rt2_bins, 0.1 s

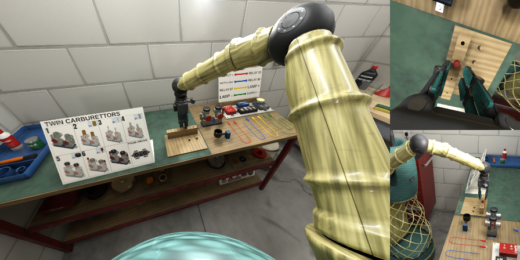R 791 115 114, 1 0 -100, -94 -33 -1, 30. Camera 136 5 591, 77 4 -63, 6 -100 0

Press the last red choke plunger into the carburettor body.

0 128 128 125 128 128 128 188
